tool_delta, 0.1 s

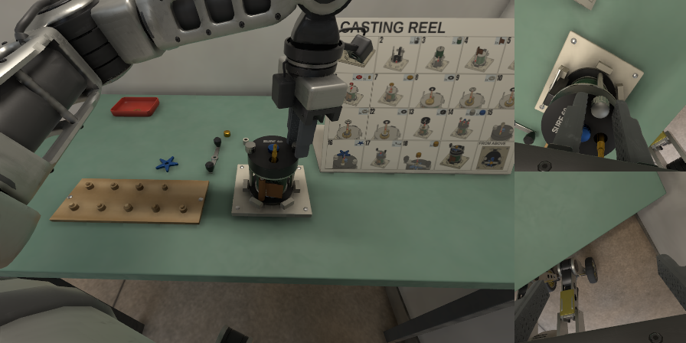R 465 127 121, 0 100 0, 93 0 -37, 110. L 67 225 289, 0 100 0, 26 0 -97, 27. Base. Head 22 45. Camera 1202, 0 71 70, 100 0 0

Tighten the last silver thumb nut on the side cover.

R500500499 L500500500500500502505 B500500500
